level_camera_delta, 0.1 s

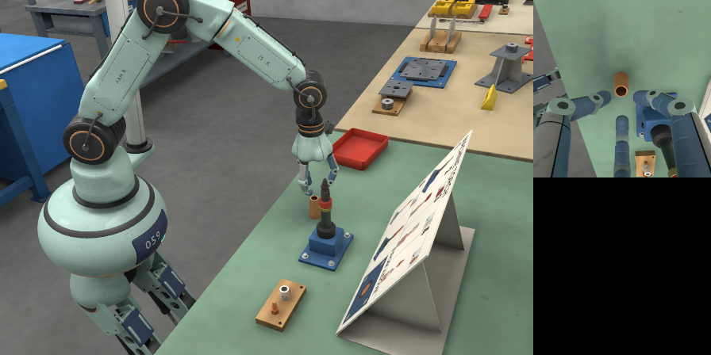R 56 703 1012, 0 100 -1, 47 -1 -88, 32, tips 0 -24 147, 21 12 146, -21 12 146. Base. Camera 803, -5 55 83, 100 9 0

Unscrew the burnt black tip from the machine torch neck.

R502462492500520501487t500507497i491495497m508495497
